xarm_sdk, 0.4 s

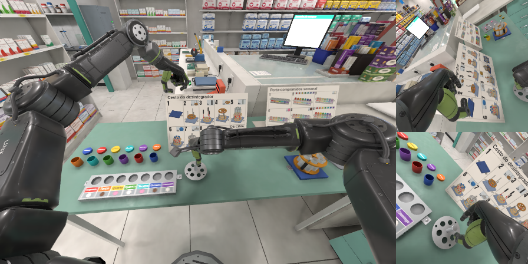R 451 93 101, -1 -1 -100, 87 50 -1, 20, tips 15 23 124, 15 71 125, 6 44 74, -10 40 66, -21 39 60. L 604 202 321, 0 -1 -100, -64 77 0, 16, tips 17 -25 107, 17 -69 108, 7 -44 74, -10 -41 66, -21 -39 60. Base. Camera 108 18 555, 74 14 -66, 19 -98 0
right.set_servo_cartesian([450.6, 92.6, 101.5, -179.4, 0.0, 119.8])
right.set_gripper_position(174)
right.move_thumb(14.7, 22.7, 124.0)
right.move_index(14.9, 70.9, 124.9)
right.move_middle(6.4, 43.7, 74.1)
right.move_ring(-9.9, 40.3, 65.9)
right.move_little(-21.2, 38.9, 59.6)
left.set_servo_cartesian([603.5, 202.5, 320.8, -179.8, -0.3, -139.9])
left.set_gripper_position(143)
left.move_thumb(17.1, -24.9, 106.7)
left.move_index(17.1, -68.7, 108.1)
left.move_middle(6.6, -43.5, 73.7)
left.move_ring(-10.2, -40.6, 66.1)
left.move_little(-21.2, -39.3, 59.6)
base.move(0.0, 0.0, 0.0)

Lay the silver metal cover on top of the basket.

right.set_servo_cartesian([450.0, 94.3, 98.6, -179.6, 0.0, 119.7])
right.set_gripper_position(177)
right.move_thumb(14.4, 22.9, 124.1)
right.move_index(14.6, 71.1, 124.9)
right.move_middle(6.3, 43.7, 74.2)
right.move_ring(-9.7, 40.4, 66.2)
right.move_little(-21.3, 39.5, 60.0)
left.set_servo_cartesian([603.4, 201.8, 321.1, -179.9, -0.2, -139.9])
left.set_gripper_position(146)
left.move_thumb(16.4, -24.8, 106.9)
left.move_index(17.0, -67.9, 108.1)
left.move_middle(6.6, -43.8, 73.2)
left.move_ring(-10.3, -40.2, 65.7)
left.move_little(-20.8, -39.4, 59.7)
